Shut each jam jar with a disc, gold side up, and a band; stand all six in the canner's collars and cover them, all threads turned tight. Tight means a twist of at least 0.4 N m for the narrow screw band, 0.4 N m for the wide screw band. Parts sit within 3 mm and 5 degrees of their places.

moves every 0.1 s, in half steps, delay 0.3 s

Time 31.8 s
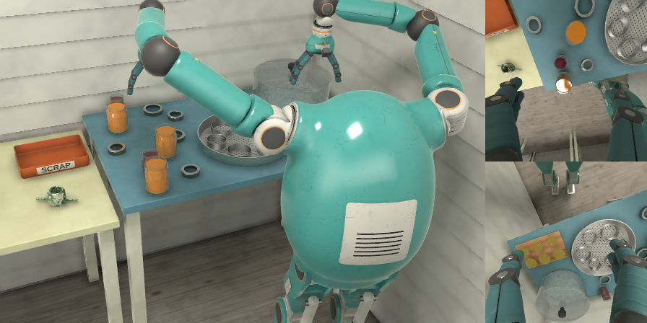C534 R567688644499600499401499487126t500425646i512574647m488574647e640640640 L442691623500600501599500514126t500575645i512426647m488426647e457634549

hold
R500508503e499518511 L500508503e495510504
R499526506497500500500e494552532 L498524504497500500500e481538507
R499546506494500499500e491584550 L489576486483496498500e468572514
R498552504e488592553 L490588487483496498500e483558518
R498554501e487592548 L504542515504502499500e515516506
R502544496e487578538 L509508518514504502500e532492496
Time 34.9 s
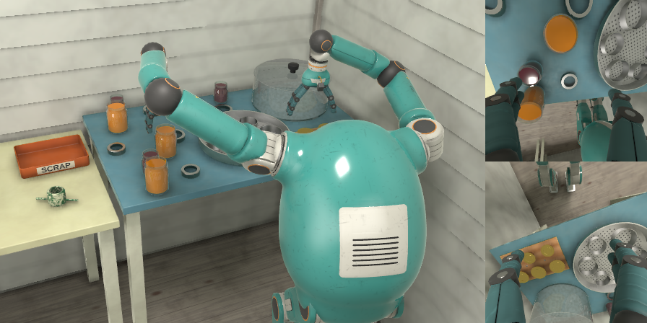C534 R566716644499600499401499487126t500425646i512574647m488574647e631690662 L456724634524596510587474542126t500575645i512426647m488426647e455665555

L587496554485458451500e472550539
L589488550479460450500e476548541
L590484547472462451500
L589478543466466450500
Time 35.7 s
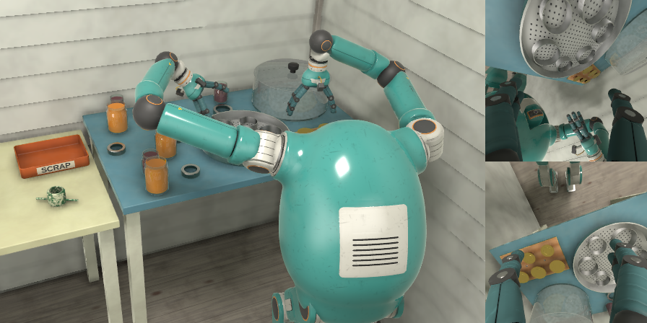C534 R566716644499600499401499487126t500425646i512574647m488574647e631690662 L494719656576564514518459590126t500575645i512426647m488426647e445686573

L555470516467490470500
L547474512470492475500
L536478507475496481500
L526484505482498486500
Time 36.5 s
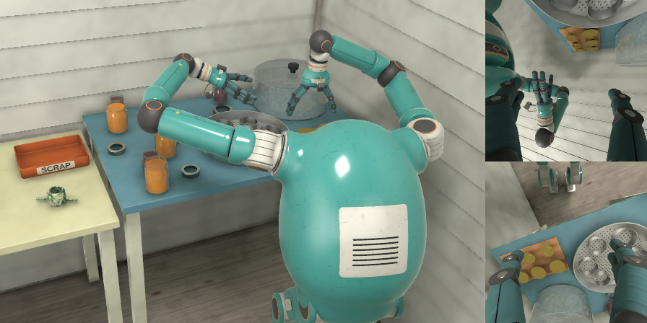C534 R567716644499600499401499487126t500425646i512574647m488574647e632690662 L516707662594535505495500600126t500575645i512426647m488426647e445696586

L500500500
Rt500501500i500499500m500499500 Lt500498500i500502500m500502500
R500494500500514500500t500510500i500490500m500490500e508478497 Lt500490500i500510500m500510500
R500486500500536500500t500512500i500488500m500488500e518450491 Lt500488500i500512500m500512500e500502500
R500482500500560500500t500511499i500489499m500489499e530416480 Lt500489500i500511500m500511500
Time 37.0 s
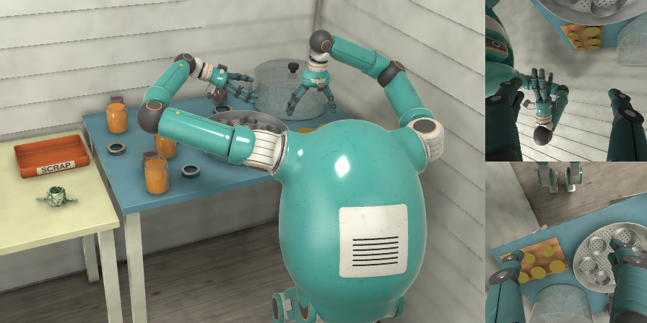C534 R566716644499600499401499487126t500425646i512574647m488574647e632690662 L516707662594534504495500600126t500575645i512426647m488426647e445696587

R502480499500580500500t500508499i500490499m500490499e537400469 Lt500496501i500502501m500502501
R502480499498590501500t500506500i500489500m500489500e528422471 Lt500505500i500500499m500500499
R500480500498594501500t500506500i500489500m500489500e514452479 Lt500501499i500502499m500502499
R498482501500594500500t500506500i500495500m500495500e507464482 L498500501t500498499i500503499m500503499
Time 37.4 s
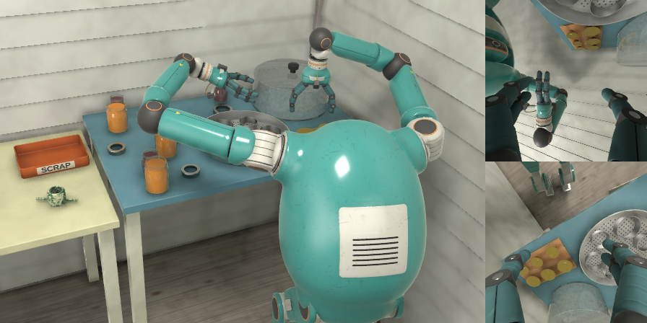C534 R566713644500600500402500521105t500438646i512560647m488560647e637673657 L516707662594534505495500600106t500562646i512439647m488439647e445696587

R500482500501592502500t500507500i500496500m500496500 Lt500495499i500502500m500502500
R500480500501594502500t500500501 Lt500487501i500510501m500510501
R500480500500594500500t500508501i500489500m500489500 Lt500501500i500501500m500501500
R500482500500592500500t500502500i500499500m500499500 Lt500502500
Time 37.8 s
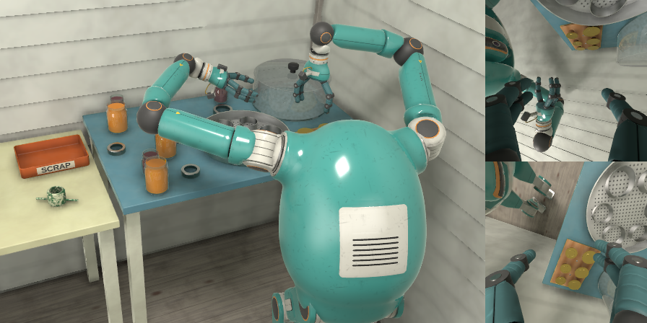C534 R566709644500600499440500580087t500446646i512550647m488550647e639664653 L516707662594534505495500600105t500563646i512441646m488441646e445697587

R500482500500590500500t500503499i500498500m500498500 Lt500504500i500496500m500496500
R500480500500574500500i500504500m500504500
R500480500500552500500 Lt500499500
R500486500500528500500t500501500
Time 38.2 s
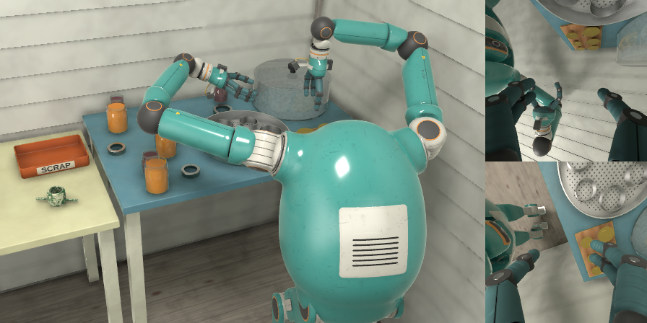C534 R567704644500600500506500600077t500451646i512545647m488545647e640658649 L516707662594534505495500600100t500560646i512443647m488443647e445696587

R500494500500510500500
hold
hold
hold
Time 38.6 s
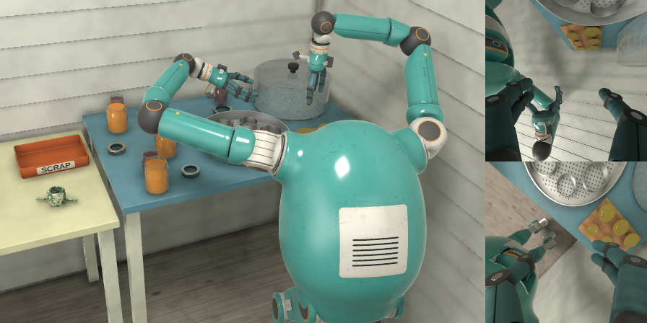C534 R566701644500600500538500592079t500451646i512547647m488547647e640655647 L516707662594534505495500600101t500560646i512441647m488441647e445697587

B500504499
B499510498
R497502500 B499517496
B498522495
B498527494
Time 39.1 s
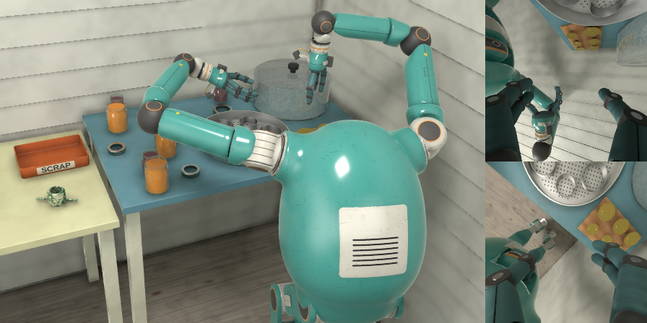C534 R566701644499600500539500592079t500451646i512547647m488547647e638655647 L516707662594534504495500600101t500560646i512442647m488442647e444696587

B498530493
B498533492
B498534492
B498535492
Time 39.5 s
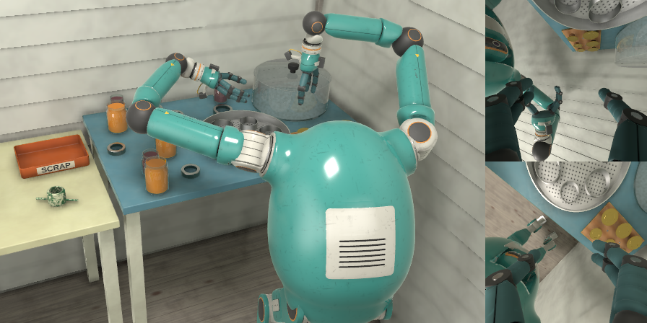C534 R557701642500600500540500592079t500451646i512547647m488547647e629655643 L507707661594534503497500600101t500560646i512442647m488442647e433696587

B498534492
B498531493
B498528493
B498524494
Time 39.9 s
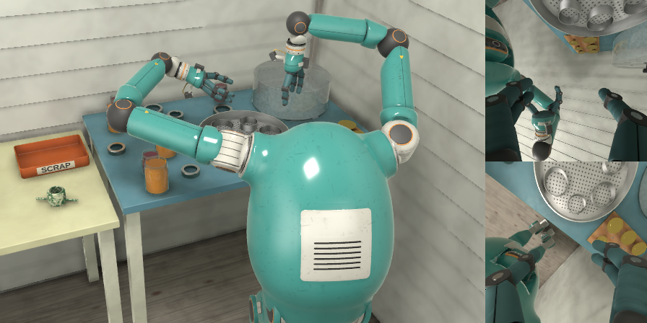C534 R544701640500600500542500591079t500451646i512547647m488547647e616655640 L495707660594534500499500600101t500560646i512442647m488442647e419697588

B499519496
B499513497
B499507498
hold
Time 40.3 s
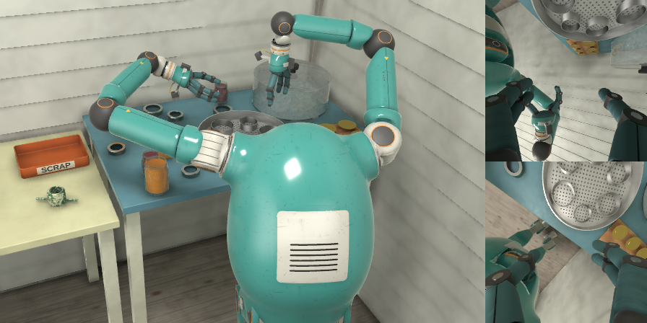C534 R534701639500600500544500590079t500451646i512547647m488547647e607655637 L485707659594534499501500600101t500560646i512442647m488442647e409697589

hold
hold
hold
hold
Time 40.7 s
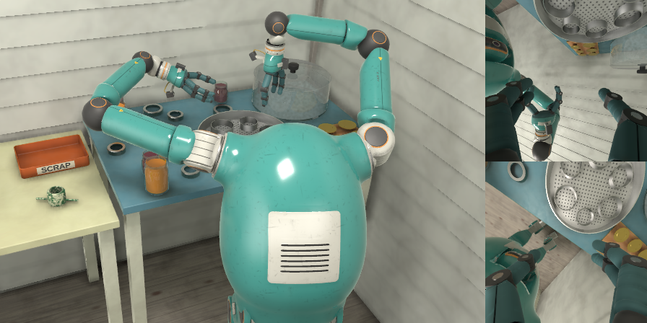C534 R532701638500600500545500590079t500451646i512547647m488547647e606655636 L483707659594534498502500600101t500560646i512442647m488442647e407697589

hold
hold
R513508510
R526518523
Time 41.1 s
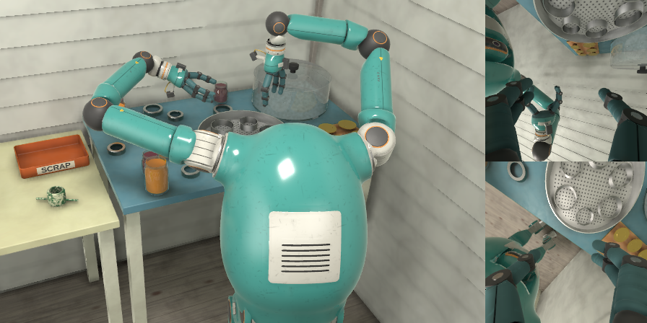C534 R532701638500600500545500590079t500451646i512547647m488547647e606655636 L483707659594534498502500600101t500560646i512442647m488442647e407697589

R543528535
R557536547
R571544559
R580552567
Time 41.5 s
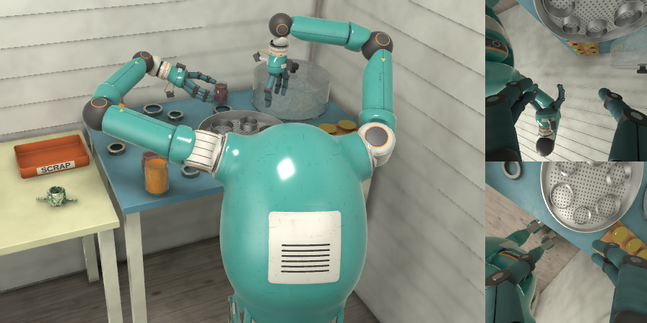C534 R538705643500600500545500590079t500451646i512547647m488547647e611658638 L483707659594534498502500600101t500560646i512442647m488442647e407696589

R583556572e573540499
R585556574e568536493
R586556572
R586556572
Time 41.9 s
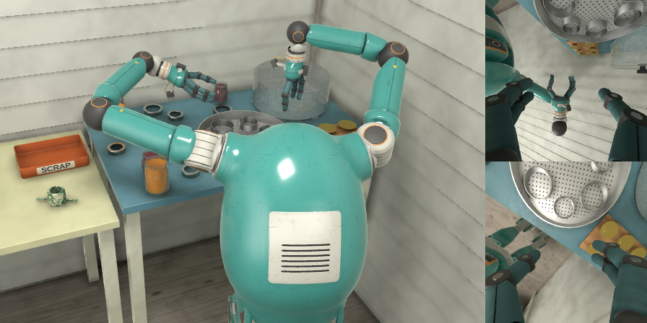C534 R555716657500600500545500589079t500451646i512547647m488547647e627667639 L483707659594534498502500600101t500560646i512442647m488442647e407696589

R586556575
R585556574
R586556572
R586556572e529530492
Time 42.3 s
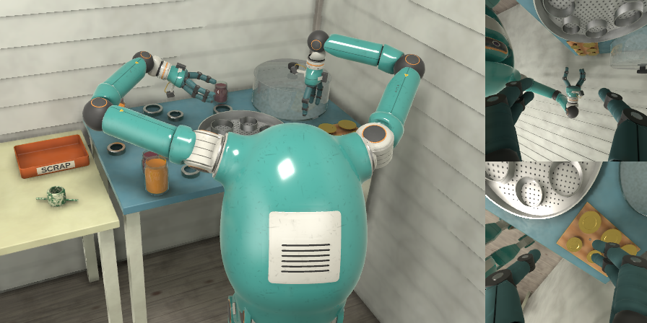C534 R574729673500600500545500589079t500451646i512547647m488547647e639676637 L483707659594534498502500600101t500560646i512442647m488442647e407697589

R583554572e521524494
R581552569
R572548561
R556538550
